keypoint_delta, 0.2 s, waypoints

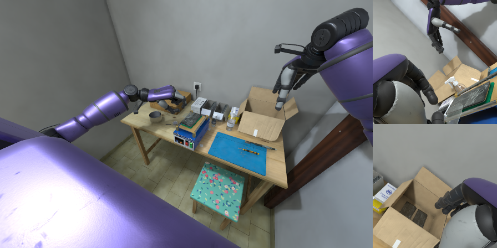R 499 329 612, 0 100 -1, 46 1 89, 168, tips 26 -18 216, 37 182 218, 7 183 219, -22 184 213, -49 181 180. L -38 488 745, 64 75 16, -76 65 2, 7, tips 29 -58 196, 32 -106 198, 10 -76 130, -17 -70 116, -37 -68 104. Camera 693, 0 65 76, 100 1 0

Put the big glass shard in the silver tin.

R500500499500501502500499502 L492521494516486506513482510t500500500i500500500m501501499r500500500l500500500
